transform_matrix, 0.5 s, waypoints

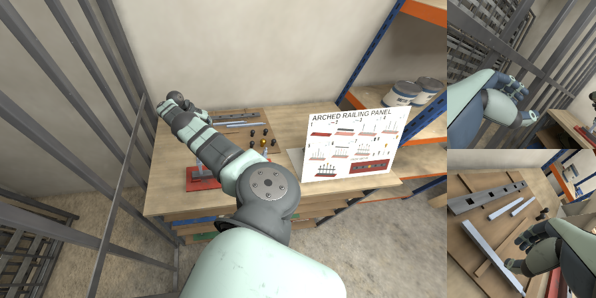R 453 -591 87, -2 -1 -100, -78 -63 2, 26, tips 12 20 105, 17 59 105, 3 59 105, -10 59 102. L 52 266 118, 38 -92 2, -91 -38 -15, 29, tips 12 -19 104, 18 -60 106, 3 -60 105, -11 -60 102. Base. Head -64 52. Camera 85 -68 687, 27 -56 -78, -90 -44 0
right matrix: 0.630 -0.776 -0.017 0.453 -0.777 -0.630 -0.008 -0.591 -0.005 0.018 -1.000 0.087; gripper: 0.026; thumb: 0.012 0.020 0.105; index: 0.017 0.059 0.105; middle: 0.003 0.059 0.105; ring: -0.010 0.059 0.102
left matrix: -0.146 -0.913 0.380 0.052 -0.043 -0.378 -0.925 0.266 0.988 -0.151 0.016 0.118; gripper: 0.029; thumb: 0.012 -0.019 0.104; index: 0.018 -0.060 0.106; middle: 0.003 -0.060 0.105; ring: -0.011 -0.060 0.102
base: 0.000 0.000 0.000
head: -1.120 0.899

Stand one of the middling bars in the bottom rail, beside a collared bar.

right matrix: 0.630 -0.777 -0.009 0.454 -0.777 -0.629 -0.011 -0.592 0.003 0.014 -1.000 0.037; ring: -0.010 0.060 0.102
left matrix: -0.147 -0.913 0.381 0.052 -0.043 -0.379 -0.925 0.266 0.988 -0.152 0.017 0.118; gripper: 0.028; index: 0.018 -0.059 0.105
